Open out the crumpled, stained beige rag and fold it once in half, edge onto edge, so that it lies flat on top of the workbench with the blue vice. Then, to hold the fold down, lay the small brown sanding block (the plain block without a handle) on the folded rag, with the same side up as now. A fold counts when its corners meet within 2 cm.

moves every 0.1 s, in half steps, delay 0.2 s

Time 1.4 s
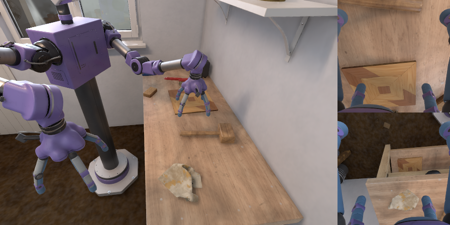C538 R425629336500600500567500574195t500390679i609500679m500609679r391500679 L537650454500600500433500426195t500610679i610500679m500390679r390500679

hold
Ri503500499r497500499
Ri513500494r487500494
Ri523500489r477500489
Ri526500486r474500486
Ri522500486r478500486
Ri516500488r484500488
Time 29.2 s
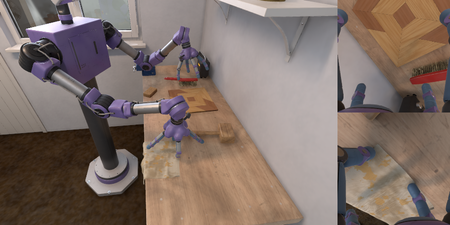C538 R513680403500600500514500401124t500427679i645500659m501571679r356500660 L546640539530593478407523473195t500610679i610500679m500390679r390500679

R497472468500508500500t500493501m499509501
R497472466500508500500
R499472464500508500500
R497472464500508500500
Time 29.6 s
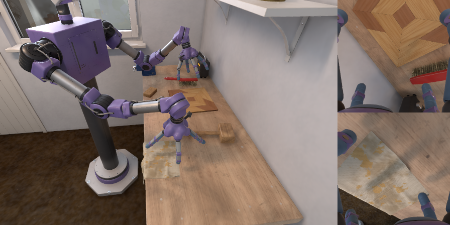C538 R513673397500600500509500400169t500406679i645500659m500594679r356500660 L546640539530593478407523473195t500610679i610500679m500390679r390500679

R497474468500506500500
R499484480500504500500
hold
R500500498
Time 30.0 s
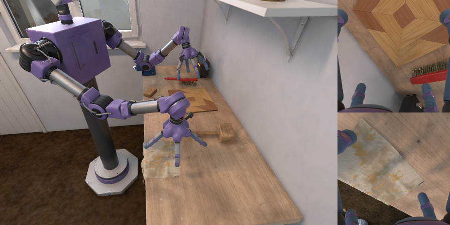C538 R512668390500600500505500400169t500406679i645500659m500594679r356500660 L546640539530593478407524473195t500610679i610500679m500390679r390500679

hold
hold
hold
R500520502500502500500t500504500i501500499m500498500r498500498
R500540502t500509501i499500501m500490501r500500499
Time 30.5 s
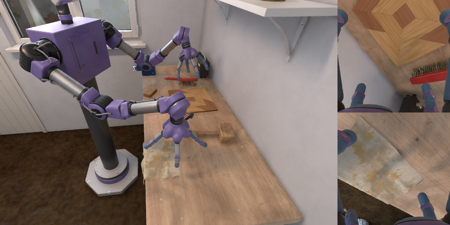C538 R512668390500600500505500400169t500406679i645500659m500594679r356500660 L546640539530593478407523473195t500610679i610500679m500390679r390500679

R500550502500502502500t500504501i501500499m500496501r498500498
R500546502500502500500t500508501i499500501m500488501r500500499
R500538502t500496499i502500498m500504499r495500496
R500530500
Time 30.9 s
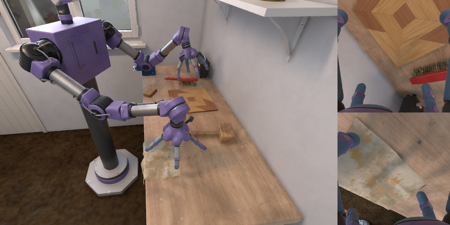C538 R512676390500600501503501400157t500412680i644500659m500588680r359500662 L546640539530593478407524473195t500610679i610500679m500390679r390500679

R500526500t500494499r495500496
R500526500i503500497r495500496
R500516500r497500497
R500508502500500500500
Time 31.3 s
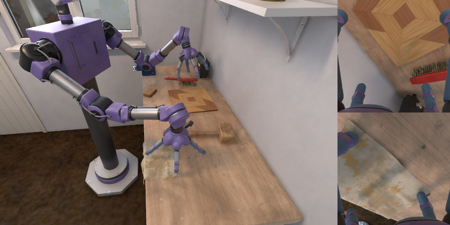C538 R512683390500600500503500400163t500408679i643500660m500591679r356500659 L546640539530593478407524473195t500610679i610500679m500390679r390500679

hold
Rr497500497
R500500500500500500500
Rm501501501
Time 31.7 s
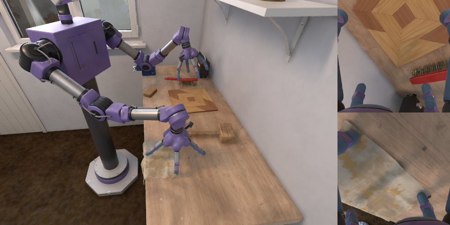C538 R513683390500600500503500400165t500408679i643500660m500593679r357500660 L546640539530593478407523473195t500610679i610500679m500390679r390500679

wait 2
Rt500496501m500503500
R500504500t500495501m500505500
R498508500t500494500
Rm500505499
Rt500496499
Rt500496499m500505499
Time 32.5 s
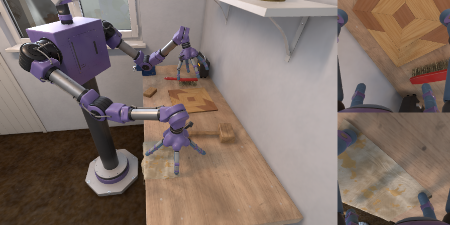C538 R513683390501600500503500400171t500405679i643500660m500595679r357500660 L546640539530593478407524473195t500610679i610500679m500390679r390500679

hold
Rt500496499m500505499
hold
Rm500506499
hold
R498508500
R485508494500494502500m500506499
R470508486502486502500
R457508480502482502500
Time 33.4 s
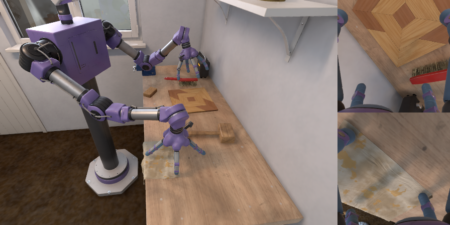C538 R512683390500600500504499400174t500403679i643500660m501596679r357500660 L546640539530593478407523473195t500610679i610500679m500390679r390500679

R450508477500478500500m499504499
R452506479500478502500t500499500
R459506482500478502500
R485506494500474502500t500505501i502500498m499496501r498500498
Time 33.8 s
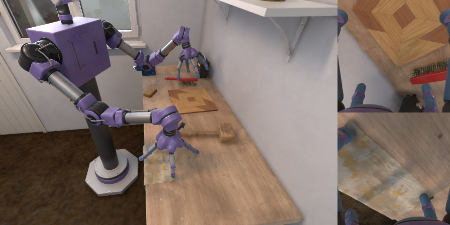C538 R503683386501600500519500402180t500400678i643500660m501600678r357500660 L546640539530593478407523473195t500610679i610500679m500390679r390500679

R513506508500470502500t500511502i500500499m499487503r501500500
R535506517500470502500t500517503i496500503m500477504r504500503
R544506522500474502500t500520502i494500505m501471503r506500505
R542510524500484500500t500514501i494500505m502478502r506500504
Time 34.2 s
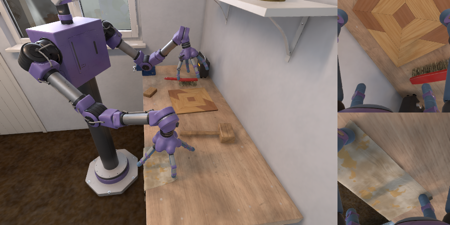C538 R504683387500600500538500408167t500407679i639500663m498594680r361500664 L546640539530593478407524473195t500610679i610500679m500390679r390500679

R538512523500494500500t500506500i495500504m503489501r505500504
R525512517t500502499i495500503m503498499r504500503
Ri496500503m503501499r501500501
Rt500503499i499500500
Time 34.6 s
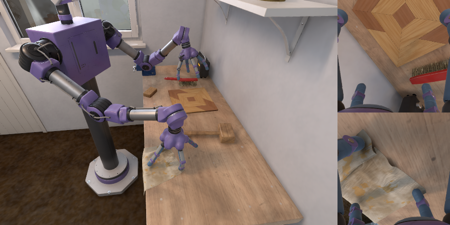C538 R511683390500600499544499410137t500420680i631500669m497576681r369500670 L546640539530593478407524473195t500610679i610500679m500390679r390500679

Rt500504499i505500496m503499499r498500498
R500510502i508500494r495500496
Rt500503500i510500493r494500495
Rt500503500i512500491r497500498
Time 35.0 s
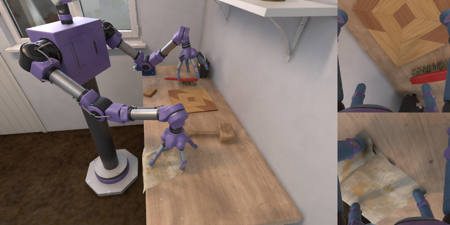C538 R512683391500600499544499410136t500422678i627500672m498577679r369500669 L546640539530593478407524473195t500610679i610500679m500390679r390500679

Ri511500492r498500498
Ri509500493r497500498
Ri508500494r496500497
Ri505500495r495500496
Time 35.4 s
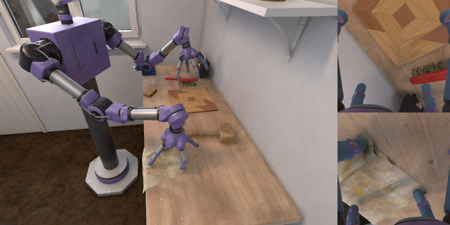C538 R512683391501600500544499410134t500423678i637500665m499577679r365500666 L546640539530593478407524473195t500610679i610500679m500390679r390500679

R500500500500500500500i504500496r496500497
Rr497500497
Ri501500499
Rt500502500m500499500r499500499
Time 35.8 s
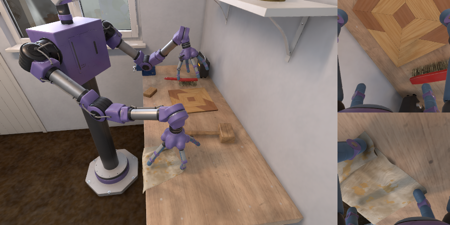C538 R512683391501600499544499410133t500424678i642500660m500576679r359500662 L546640539530593478407523473195t500610679i610500679m500390679r390500679

Rt500501500
Rt500494501i501500500m500506501r498500498
Rt500484501i503500498m500516501r497500498
Rt500476500i503500497m500522500r496500497
Rt500481499m500520499
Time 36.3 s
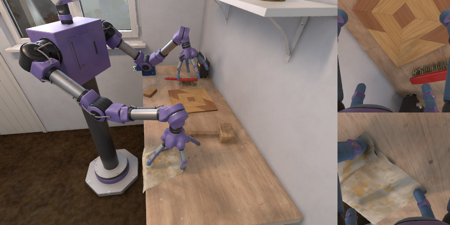C538 R512683391501600500544499410142t500419679i644500659m500581680r357500660 L546640539530593478407523473195t500610679i610500679m500390679r390500679

Rt500486498m500514498r499500499
Rt500492498i505500496m500505499
Ri505500496m500499500
Rt500502501r498500498
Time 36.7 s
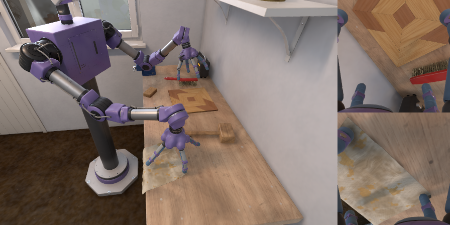C538 R512683391500600500544500410184t500398678i641500662m500601678r355500659 L546640539530593478407523473195t500610679i610500679m500390679r390500679

Rt500505501
hold
hold
Rt500501501
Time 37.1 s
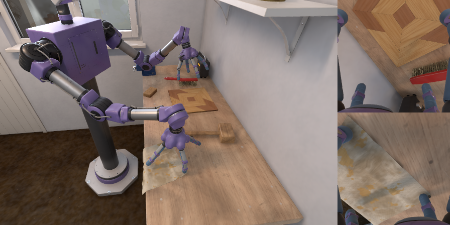C538 R512683391500600500544499410179t500400678i646500658m500599679r356500659 L546640539530593478407523473195t500610679i610500679m500390679r390500679

Rt500501501
hold
hold
hold
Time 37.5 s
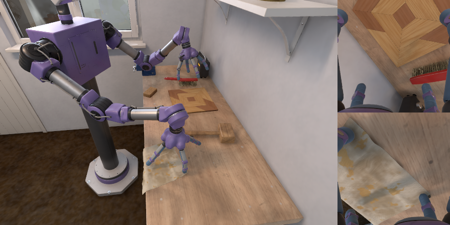C538 R512683391500600500544500410178t500401679i646500658m500599679r356500659 L546640539530593478407523473195t500610679i610500679m500390679r390500679

R500508500
R500514500
R498514500500500502500
hold
R498514502500500500500
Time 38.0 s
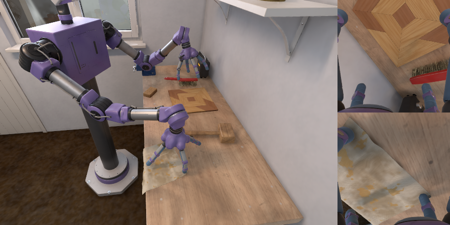C538 R512683391500600500544500410179t500400679i646500658m500599679r356500659 L546640539530593478407524473195t500610679i610500679m500390679r390500679

Rt500502500
hold
Rt500497500m501504500
Rt500496501m501505501
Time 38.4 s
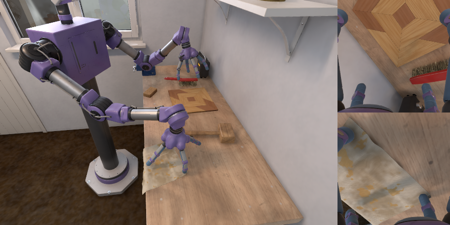C538 R512683391500600500545500411179t500401679i646500658m499599678r356500659 L546640539530593478407524473195t500610679i610500679m500390679r390500679

R501514504t500495501m501506501
R501512506m501503501
R501514508t500498500
R501514506
